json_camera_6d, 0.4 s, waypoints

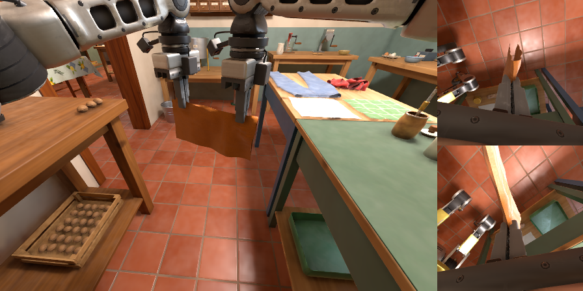R 52 -67 370, 0 82 58, 50 -50 71, 2. L -95 -116 440, 0 82 58, 51 -50 70, 2. Base. Head 3 36. Camera 1114, 0 -81 -58
{"right": {"position": [0.052, -0.067, 0.370], "rotation": [-0.864, -0.292, 0.410, 0.503, -0.498, 0.706], "gripper": 0.002}, "left": {"position": [-0.095, -0.116, 0.440], "rotation": [-0.860, -0.294, 0.418, 0.510, -0.498, 0.701], "gripper": 0.002}, "base": [0.000, 0.000, 0.000], "head": [0.050, 0.620]}

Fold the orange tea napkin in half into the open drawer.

{"right": {"position": [0.052, -0.067, 0.371], "rotation": [-0.868, -0.290, 0.404, 0.497, -0.501, 0.708], "gripper": 0.002}, "left": {"position": [-0.096, -0.116, 0.439], "rotation": [-0.866, -0.296, 0.403, 0.500, -0.500, 0.707], "gripper": 0.000}, "base": [-0.009, 0.000, 0.000], "head": [0.039, 0.621]}
